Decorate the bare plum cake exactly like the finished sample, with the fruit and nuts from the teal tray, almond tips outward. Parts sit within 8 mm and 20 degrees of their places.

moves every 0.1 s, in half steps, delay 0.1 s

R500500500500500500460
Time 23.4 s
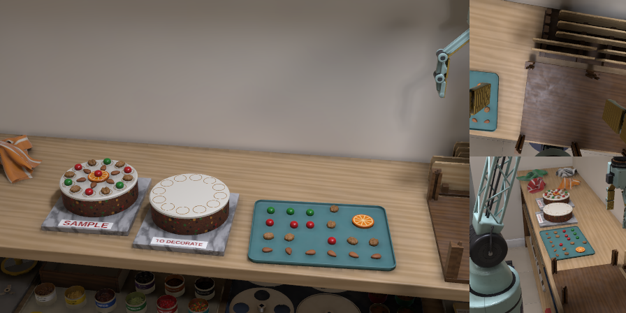C529 R644645581500600500599500487176e650485490

R490504497500500500460
R475510494500500500460
R449524488500500500460
R427538482500500500460
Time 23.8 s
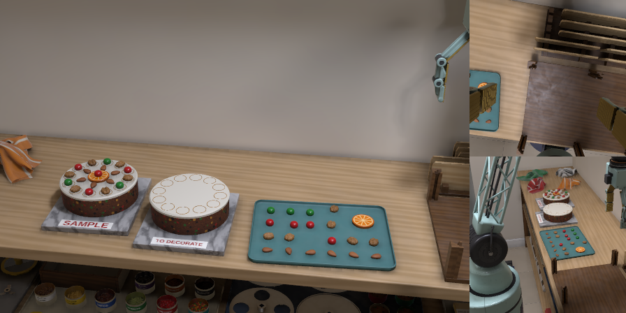C529 R640646581500600500599500486155e649486490

R412552479500500500460
R409560480502500501460
R409568480500500503460
R410570478500500503462
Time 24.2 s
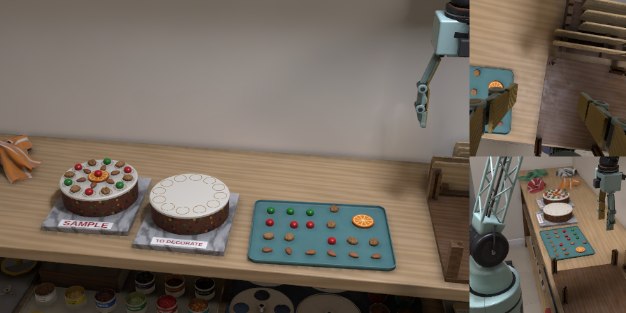C529 R622657576502600500599498486097e641488495

R412574479
R415576479
R418580481501498506500
R421582480
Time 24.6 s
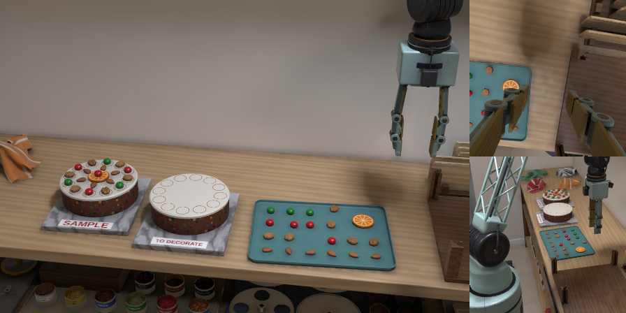C529 R604673572502600500599498486066e629493504

R421584480
R421586483
R428586483
R436586486
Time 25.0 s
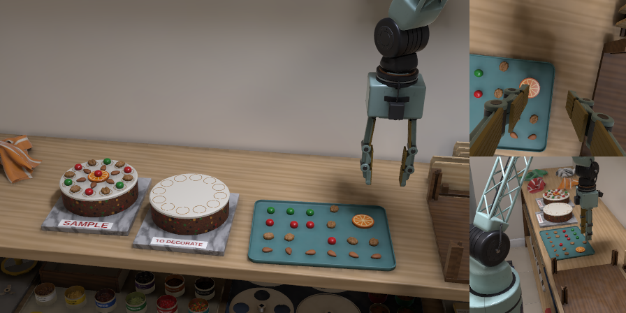C529 R588690568502600500599498487066e615502514

R452572488
R469558492
R485534497
hold
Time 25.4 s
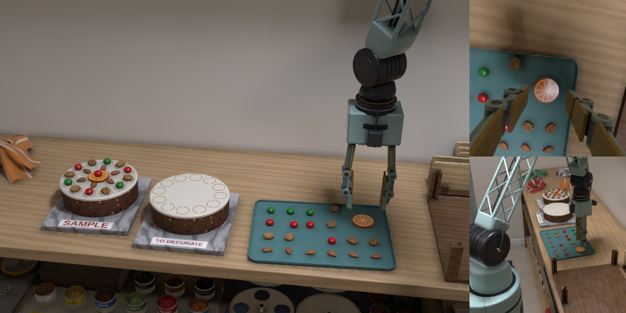C529 R579704566502600500599499487066e603512523

R498502499
hold
hold
R502512501
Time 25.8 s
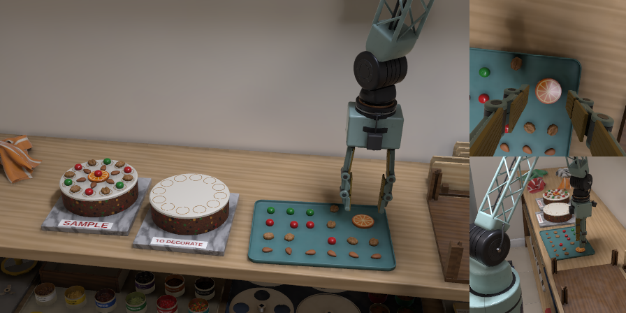C529 R579705566500600500599500487066e602513524

R503526500
R503538500
R501538498
R500532500
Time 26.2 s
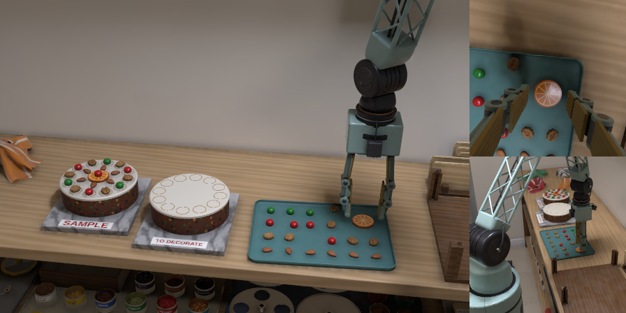C529 R579711566500600500599500487066e601516527

R500522500
R500510500
hold
hold
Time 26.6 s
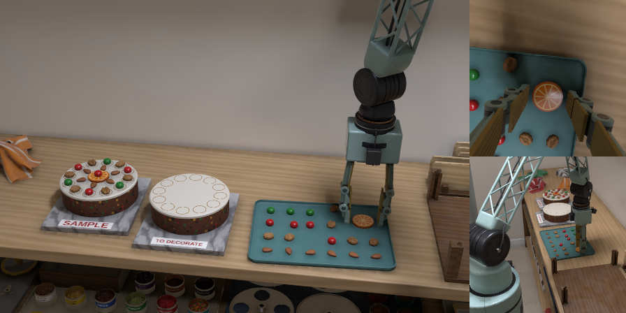C529 R579715566500600500599500487066e599519531

R500500500500500500482
R500500500
hold
hold
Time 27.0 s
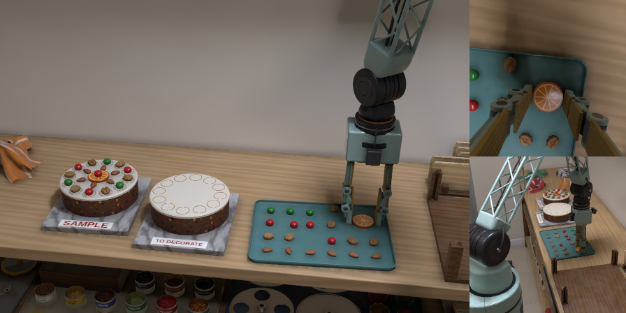C529 R579715566500600500599500487053e599519531

hold
hold
R500498500
R497482500500500500497
R490466500
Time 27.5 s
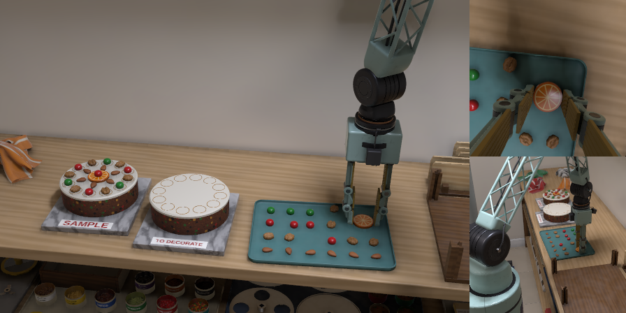C529 R579715566500600500599500487050e599519531

R462452502
R429452503500502500500
R403456505
R393462505498502499500
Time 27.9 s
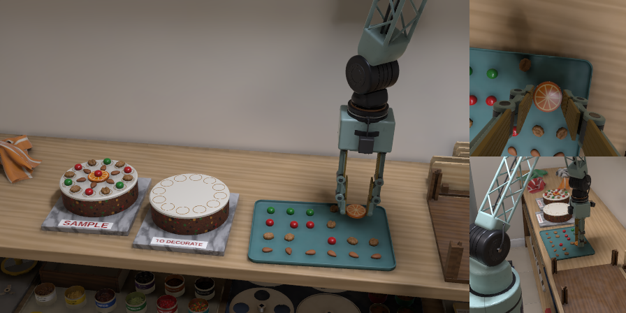C529 R572706566500600501599500486050e598514524

R389468507499502502500
R388472506
R388474506500502503500
R388476506500504503500
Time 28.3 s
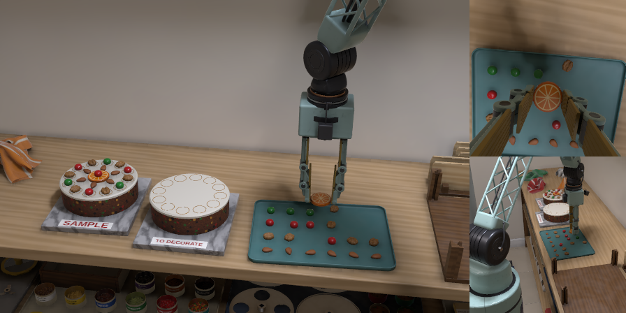C529 R550699568501600500599499485050e588515518

R388478506
R388480506499502504500
R383480505499502504500
R385482507
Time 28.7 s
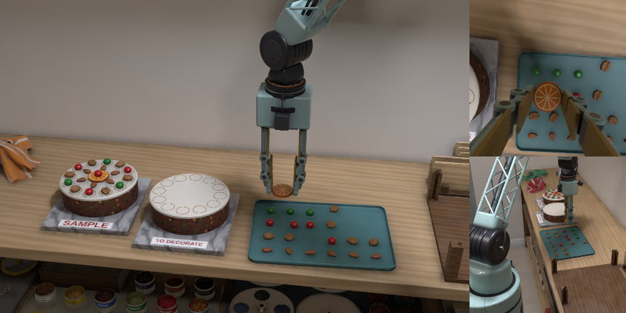C529 R526694569501600500598499483050e578519514

R385484507500502503500
R385486507
R385490507502502504500
R385490507501502506500
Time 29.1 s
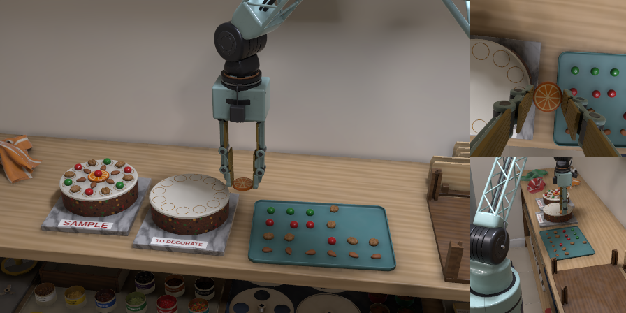C529 R503690570502600500598498481050e566526513

R392494507
R399500507502502504500
R422508506502502504500
R449514503
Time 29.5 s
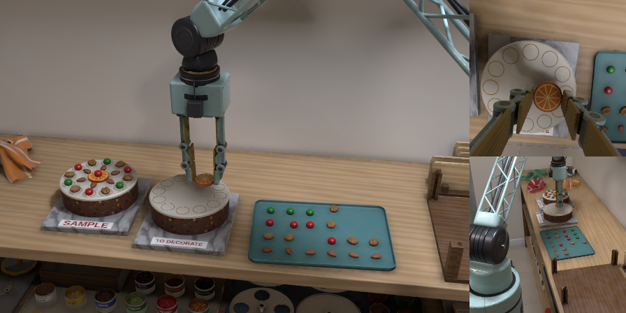C529 R480688571502600500598498480050e554535512

R478512504
hold
hold
hold
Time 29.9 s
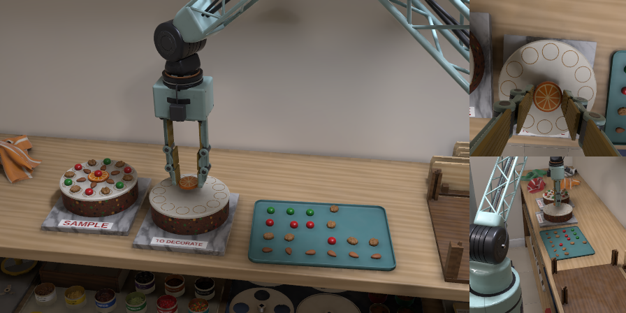C529 R473691572501600500598499479050e550540513

R500520500
R502536501499502502500
R500540503
R500524503500500500509
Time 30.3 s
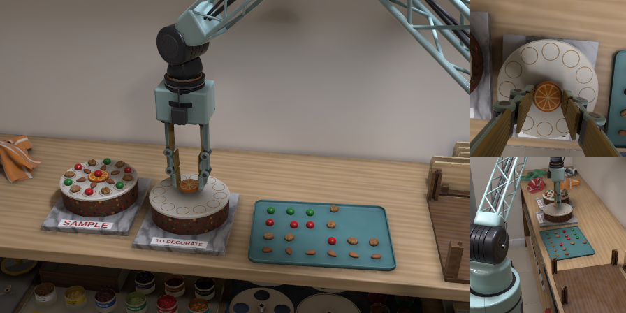C529 R473694572500600500598500479050e550541513

R498510499
hold
hold
hold
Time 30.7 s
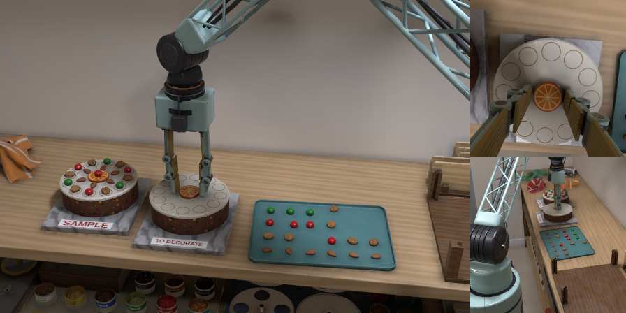C529 R473697572500600500598500479059e549543514

hold
R502484501
R507470500500500500473
R535462496500502500500
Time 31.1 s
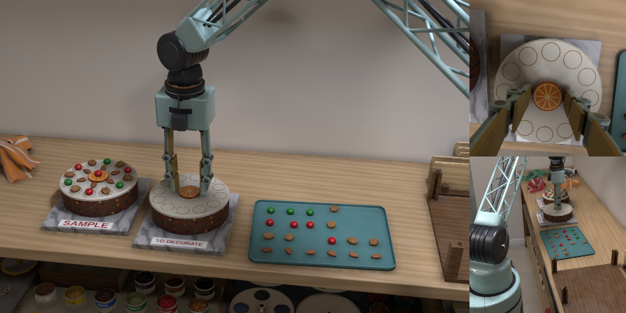C529 R473695572500600500598500479059e549542514

R566470493500504500500
R592480492500506500500
R603492490500506500500
R605504487498506499500
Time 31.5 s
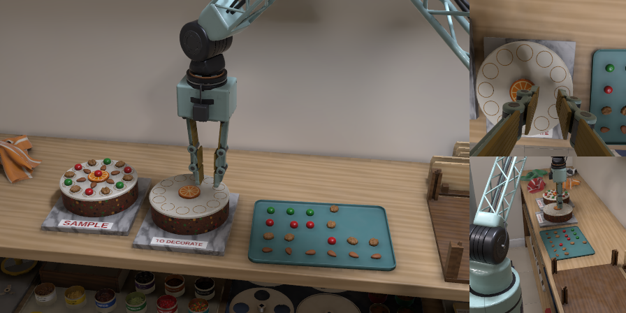C529 R488690571499600501597501476032e558532512

R607506488
R607510488498504496500
R609512489498506496500
R606514489498506496500
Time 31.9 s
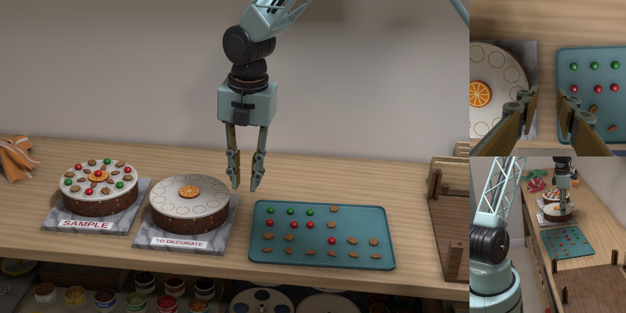C529 R510692568498600501596502473032e569522512

R606516489498506496500
R604520488498506496500
R604522488498506496500
R604522488500506497500
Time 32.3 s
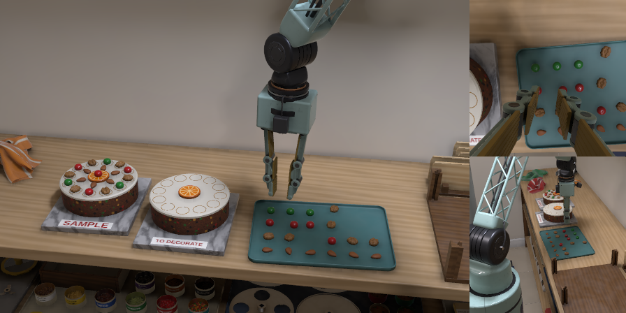C529 R532695565498600500595502468032e580517513

R601526489500506497500
R597528491
R586530493498504496500
R562528492498504496500
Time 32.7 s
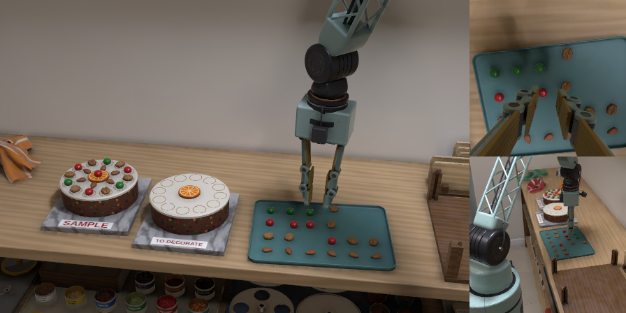C529 R552701563498600500594502465032e589513516

R538526495
R516516499501502496500
hold
hold
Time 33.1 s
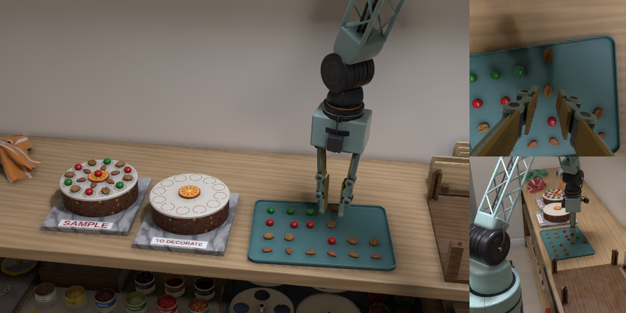C529 R559705563499600500593501463032e591515520

R500500500
R500504500
R500518500500502500500
R500534500
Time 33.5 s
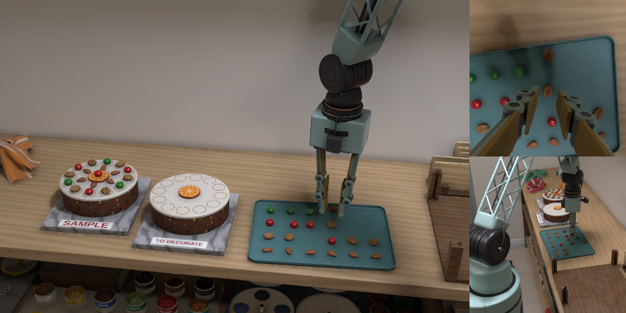C529 R559706562500600500593500463032e591515520

R500542500500502500500
R501538498
R501528498
R500518500
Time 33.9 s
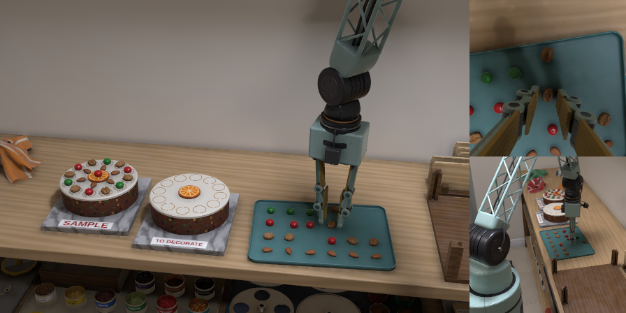C529 R559714562500600500592500462032e588520524

R500506500
R500502500
hold
R500500500500500500485
hold
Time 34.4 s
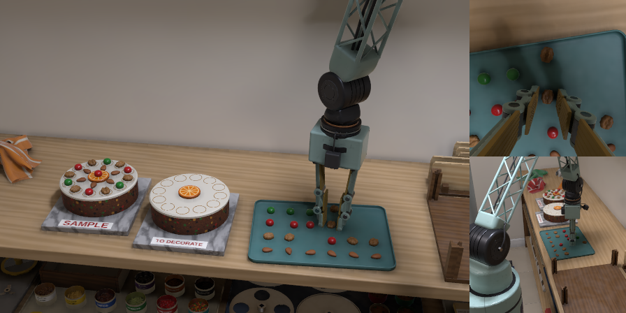C529 R559715562500600500592500462032e587521526

hold
hold
hold
hold
R500484500500500500496
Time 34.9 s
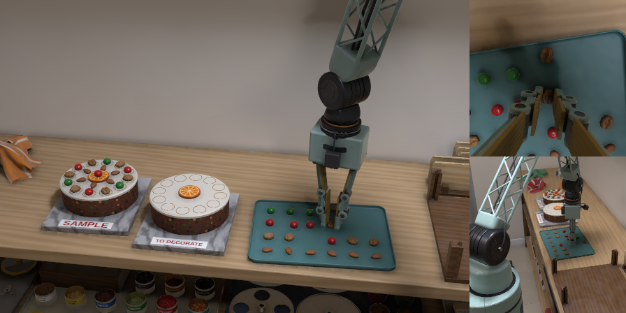C529 R559715562500600500592500462019e587521526

R493468500
R468452497500504500500
R439452496498506499500
R415456496500506497500
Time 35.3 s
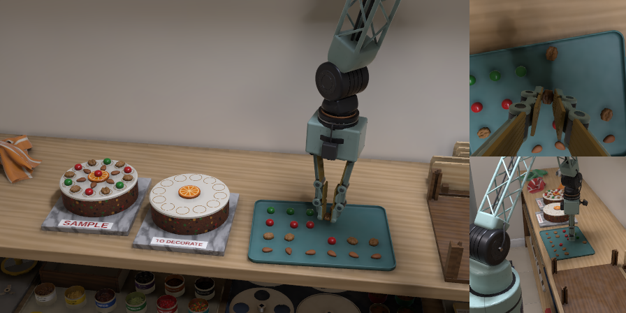C529 R556708562499600500592501460019e588518522

R402460496498508499500
R396466495499508502500
R394470493500508503500
R393474492500508503500
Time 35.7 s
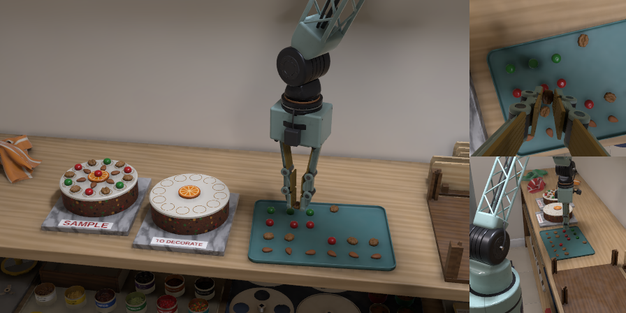C529 R536700561502600500589499455019e580517514

R391476494500508503500
R393478495499508504500
R393480495499508504500
R394482493499508504500
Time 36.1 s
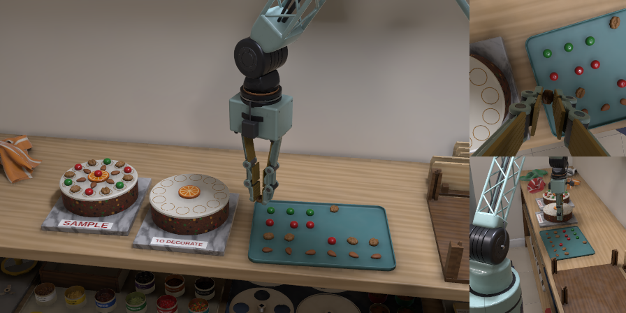C529 R514695560502600500586498450019e571520509

R391482494500508503500
R391484494500508503500
R391486494502508504500
R393490495501508506500
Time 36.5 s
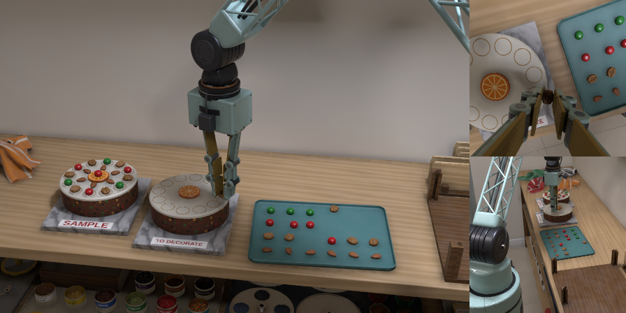C529 R491691559502600500583498445019e561526506

R393492495501508506500
R397496496499508504500
R406500494500508503500
R431508497
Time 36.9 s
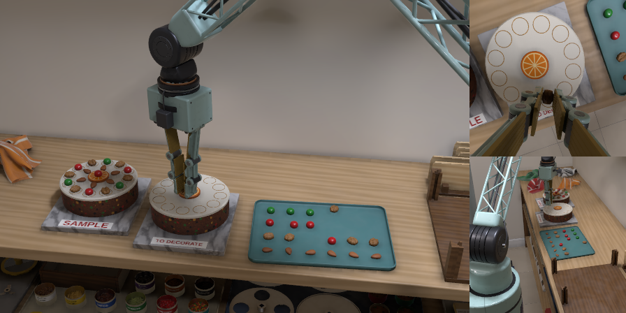C529 R470689558502600499580498440019e550535505

R455514498502504504500
R478512499501502506500
hold
hold
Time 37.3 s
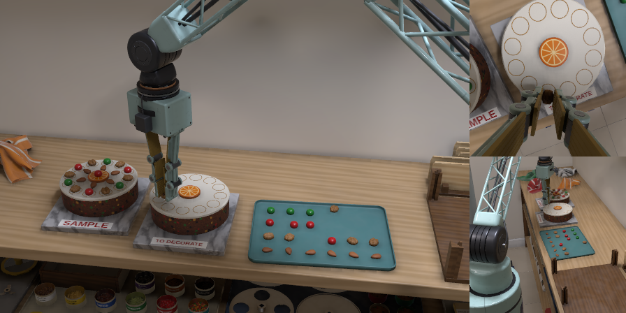C529 R461691557501600500578499438019e543541504

hold
R500518500
R501536498
R500540500
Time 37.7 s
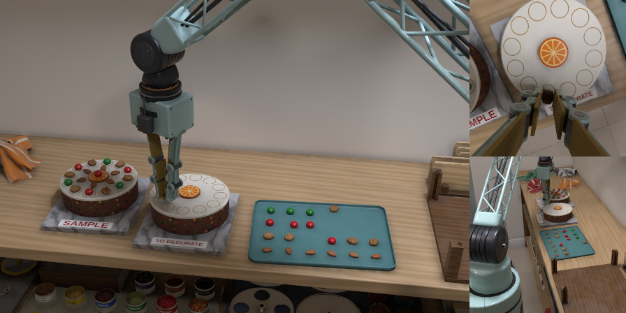C529 R461693557500600500578500438019e544541505

R500524500500500500510
R500508500502500501508
hold
hold
